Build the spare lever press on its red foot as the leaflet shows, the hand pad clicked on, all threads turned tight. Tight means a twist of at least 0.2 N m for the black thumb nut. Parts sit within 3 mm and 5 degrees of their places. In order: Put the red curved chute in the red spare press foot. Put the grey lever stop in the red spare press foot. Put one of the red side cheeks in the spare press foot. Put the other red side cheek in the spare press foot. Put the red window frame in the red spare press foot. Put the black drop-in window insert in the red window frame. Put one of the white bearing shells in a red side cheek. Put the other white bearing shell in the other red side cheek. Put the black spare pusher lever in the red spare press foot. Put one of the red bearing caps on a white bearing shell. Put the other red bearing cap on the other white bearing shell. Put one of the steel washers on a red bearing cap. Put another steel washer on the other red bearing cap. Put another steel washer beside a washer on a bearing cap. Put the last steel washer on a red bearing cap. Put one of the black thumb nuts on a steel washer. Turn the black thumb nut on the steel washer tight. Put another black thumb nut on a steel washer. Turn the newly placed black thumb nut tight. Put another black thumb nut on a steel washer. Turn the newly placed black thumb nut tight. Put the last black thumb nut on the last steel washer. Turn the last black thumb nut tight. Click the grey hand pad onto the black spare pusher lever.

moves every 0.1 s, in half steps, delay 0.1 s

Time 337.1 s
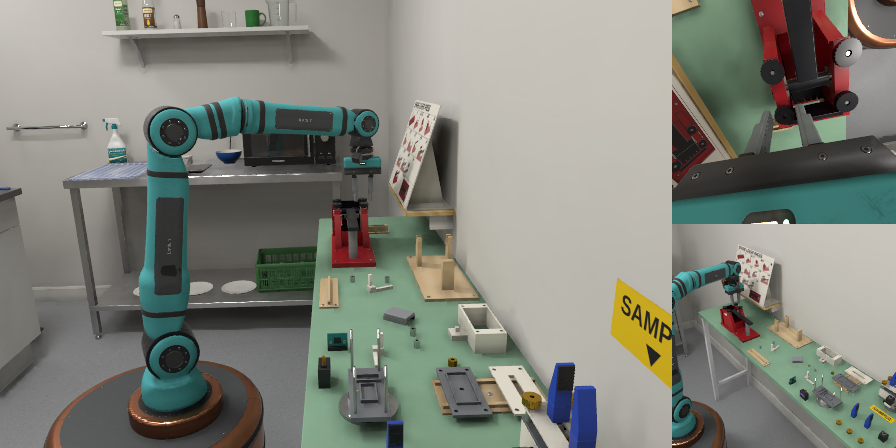C515 R519590644500600500400500491032

R497496500500356500500
R499498498498354501500
R499498498498354501500
R499498498498362501500
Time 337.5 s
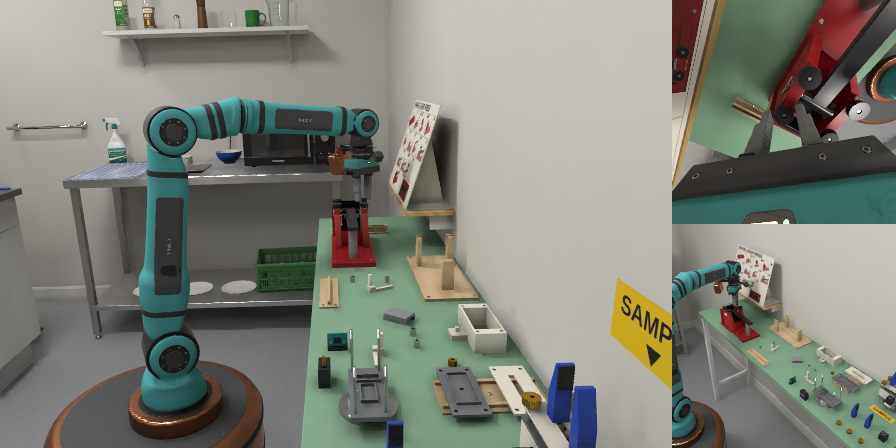C515 R519590644500600500445500417032

R499496498500400500500
R496496498500442500500
R496496498
hold
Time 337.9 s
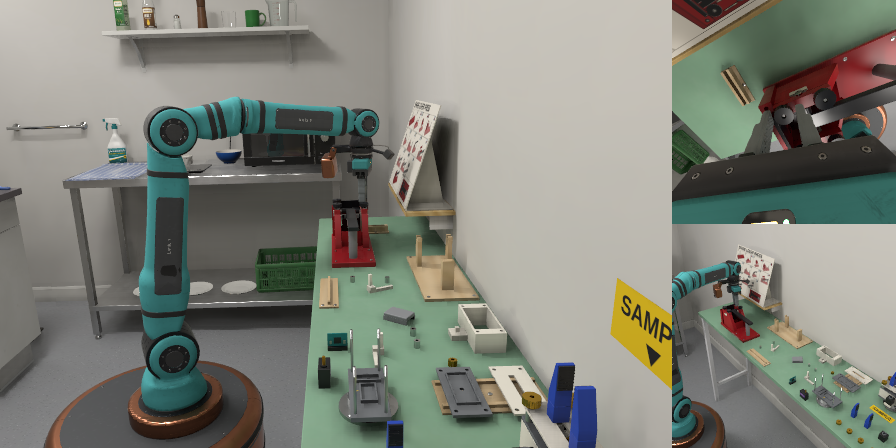C515 R519590644500600500484500401032

hold
hold
R499498498500544500468
R499498498500588500500
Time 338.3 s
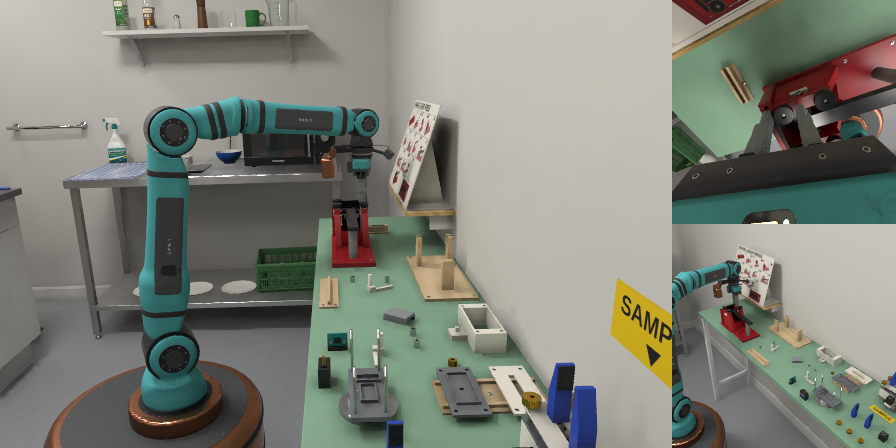C515 R519590644500600500485500401032

R499498498500624500500
R499498498500638500500
R499498498500642500500
R499498498502644499500
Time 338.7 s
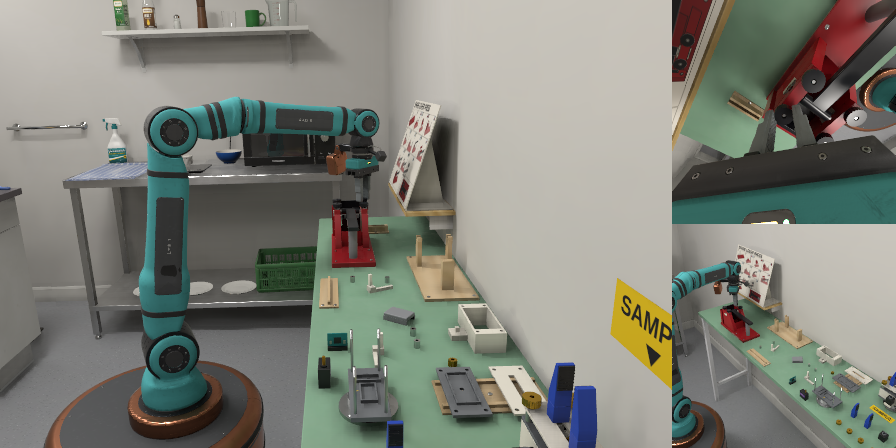C515 R519590644500600500430500429024

R499498498502644499500
R499498498502644499500
R499498498502644499500
R499498498500644500500
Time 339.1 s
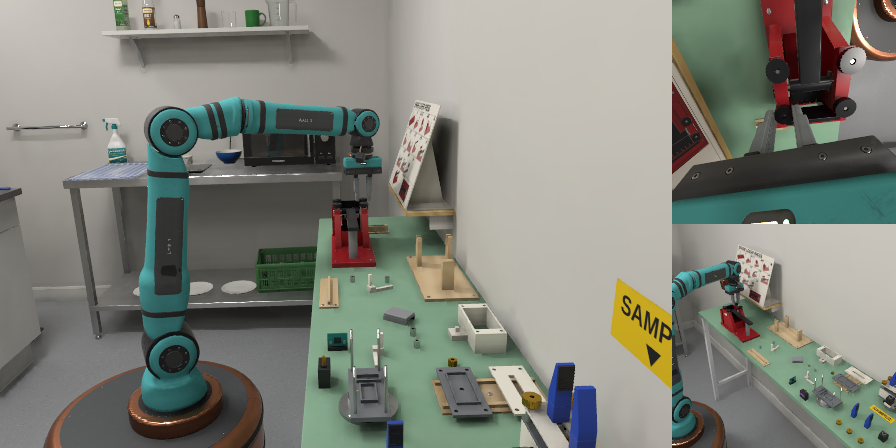C515 R519590644499600500400500509024

R499498498500646500500
R499498498500646500500
R499498498500646497500
R499498498500644497500
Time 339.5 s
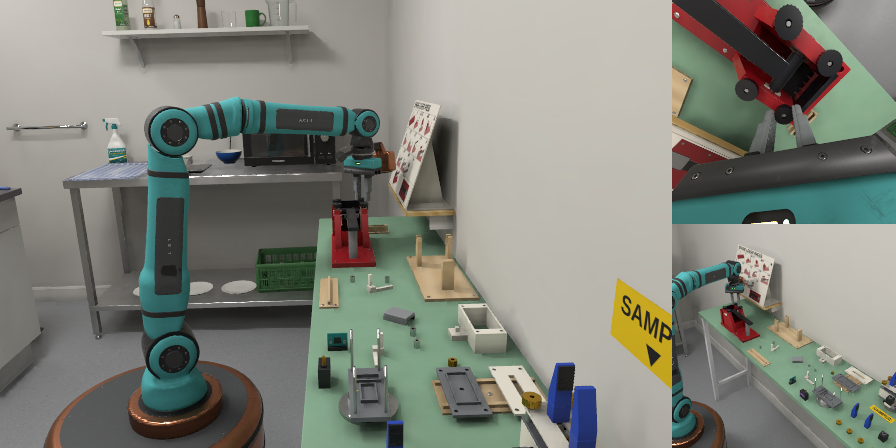C515 R519590644499600500429499570024

R499498498499644498500
R499498498499644498500
R499498498499644498500
R499498498499644498500
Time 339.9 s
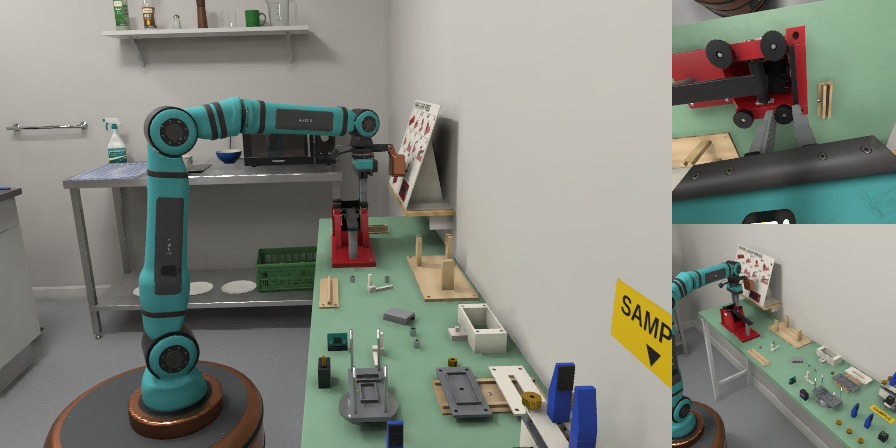C515 R519590644500600500509500600024

R499498498500644500500
R499498498500644500500
R499498498500644500500
R499498498500644500500
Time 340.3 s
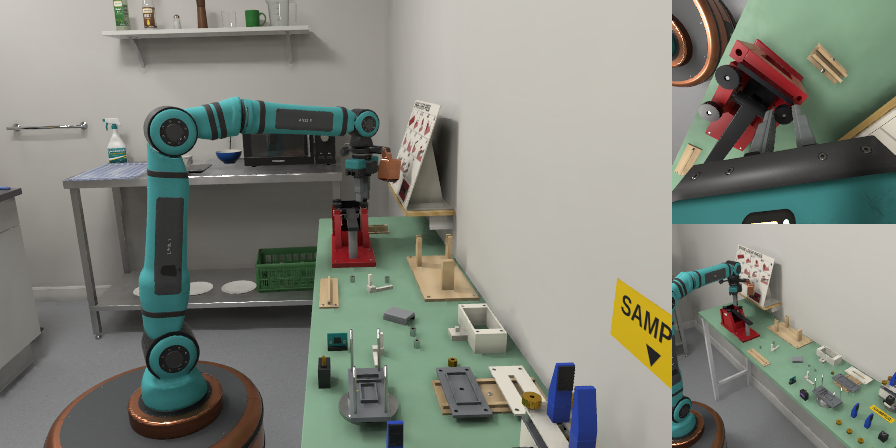C515 R519590644500600500570500571024

R499498498500644500500
R499498498500646500500
R499498498500646500500
R498498497500644500500
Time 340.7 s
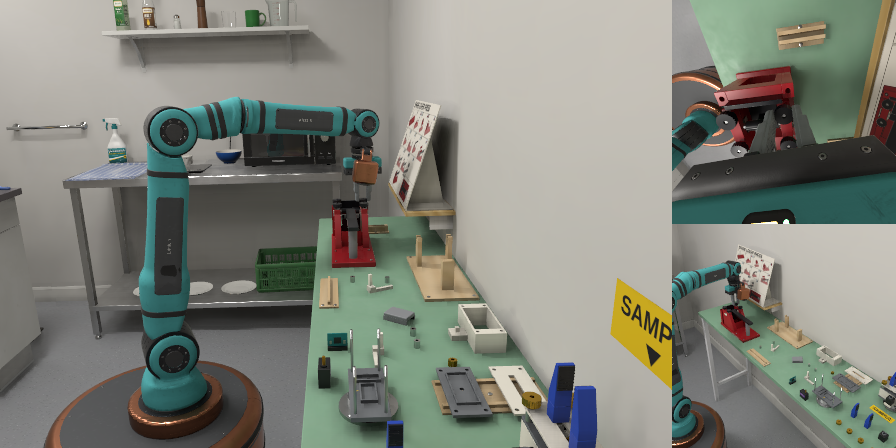C515 R519590644500600500600500501024

R498498497500644500500
R498498497500636500500
R498498497500602500500
hold
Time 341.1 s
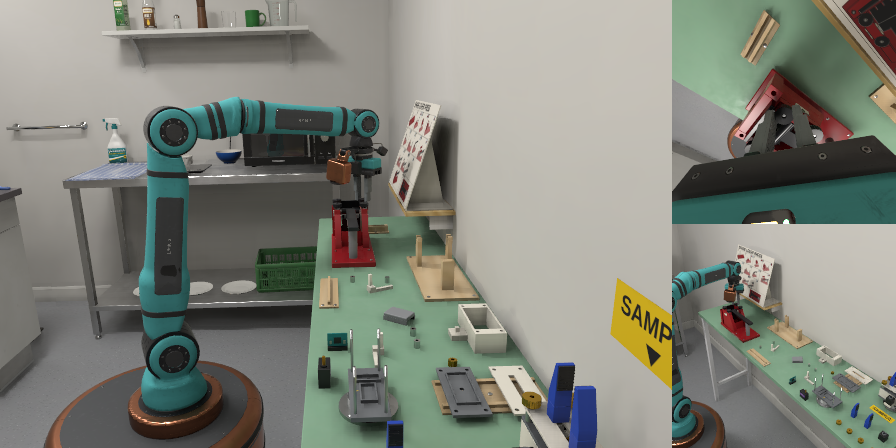C515 R519591644500600500573500431024

hold
hold
hold
hold
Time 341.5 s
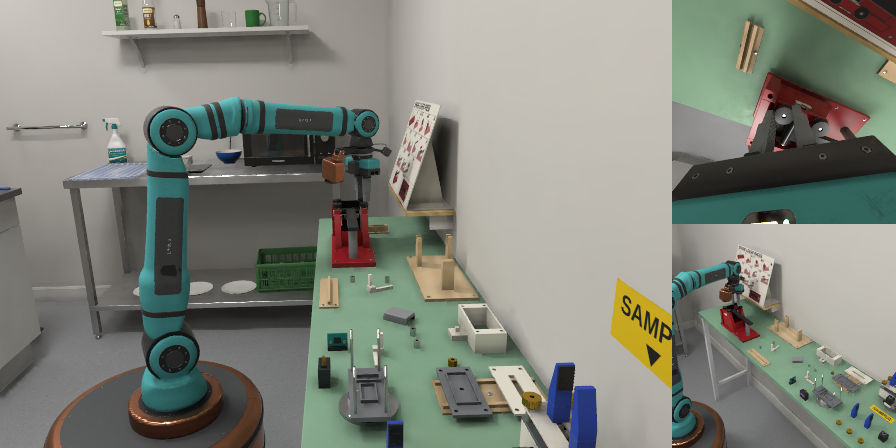C515 R519591644500600500560500420024

R498498497500456500510
R498498497500412500508
R499496498500376500500
R497496500499362498500
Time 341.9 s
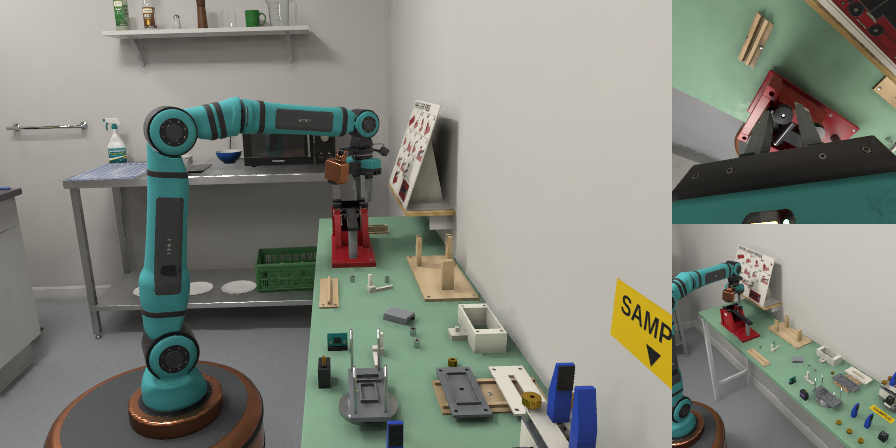C515 R519591643500600501583501445032

R497496500499358498500
R497496500499356498500
R497496500500356500500
R499498498500356500500
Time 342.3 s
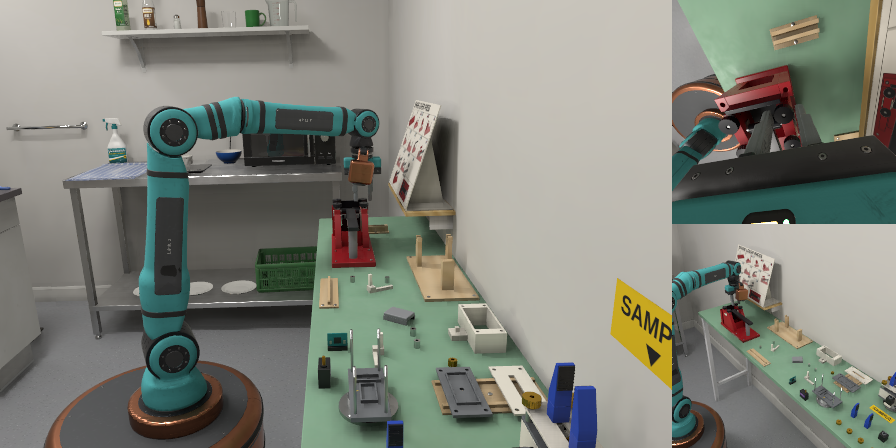C515 R519590644500600500598500519032

R499498498500356500500
R498498497500356500500
R496496498500356500500
R496496498500356500500
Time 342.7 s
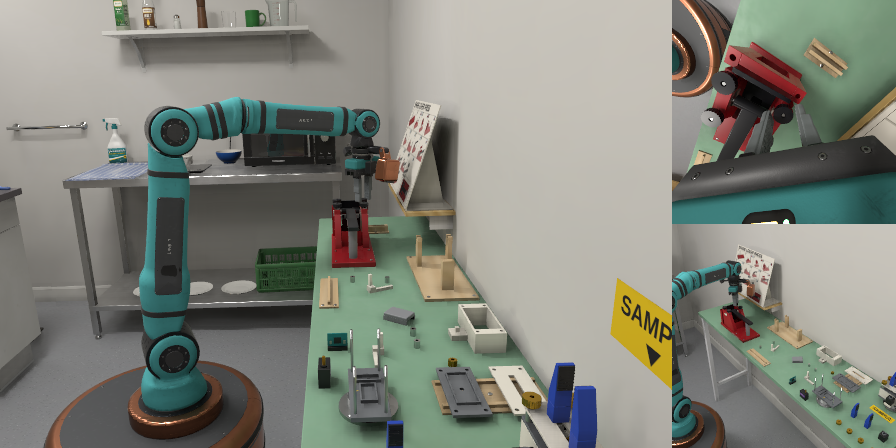C515 R519591644499600500556501583032

R497496500502356499500
R499498498502356499500
R499498498502356499500
R498498497500356500500
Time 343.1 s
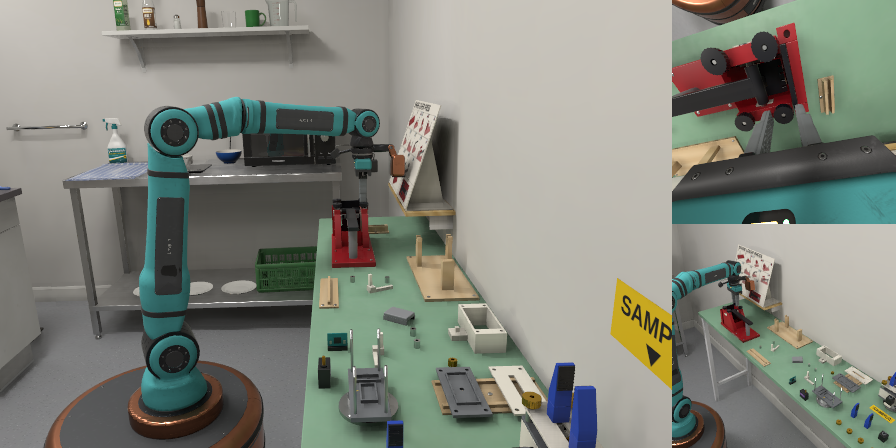C515 R519591644500600500481500598032

R496496498500356500500
R496496498500356500500
R499496498500356500500
R499498498500356500500
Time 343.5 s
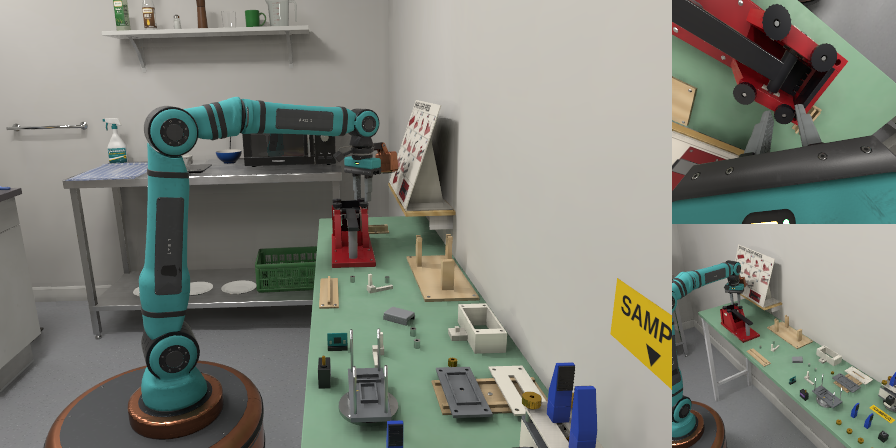C515 R519590644500600499423500564032

R499498498500356500500
R499498498500356500500
R499496498501354502500
R499496498501362502500
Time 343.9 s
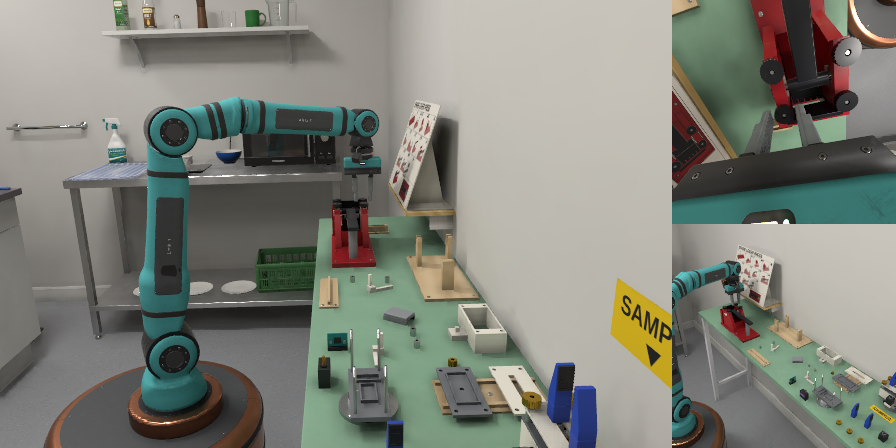C515 R519590644500600499400500491032

R499496498500398500500
R496498498500442500500
hold
hold
